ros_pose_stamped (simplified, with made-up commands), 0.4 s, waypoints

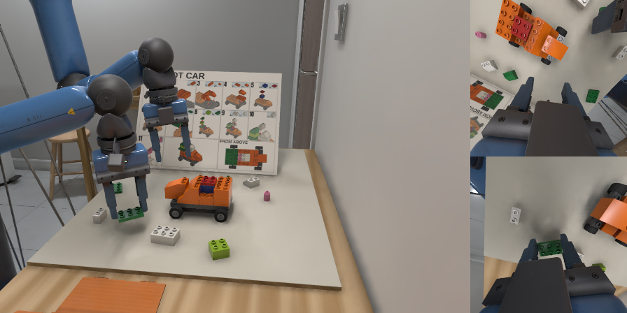R 420 -81 58, 3 2 -100, 79 61 4, 47. L 454 81 117, 14 -5 -99, -91 -39 -11, 58. Base. Camera 743 -614 396, -18 92 -36, 98 20 1
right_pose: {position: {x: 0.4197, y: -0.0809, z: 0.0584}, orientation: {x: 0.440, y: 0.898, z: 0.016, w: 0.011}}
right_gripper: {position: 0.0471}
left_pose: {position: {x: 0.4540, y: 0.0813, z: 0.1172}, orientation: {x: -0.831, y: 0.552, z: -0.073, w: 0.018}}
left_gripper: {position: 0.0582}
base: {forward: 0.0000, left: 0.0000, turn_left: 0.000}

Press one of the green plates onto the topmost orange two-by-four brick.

right_pose: {position: {x: 0.4950, y: -0.0213, z: 0.1084}, orientation: {x: 0.542, y: 0.838, z: 0.060, w: 0.034}}
right_gripper: {position: 0.0372}
left_pose: {position: {x: 0.3797, y: 0.0836, z: 0.1009}, orientation: {x: -0.601, y: 0.797, z: -0.052, w: 0.027}}
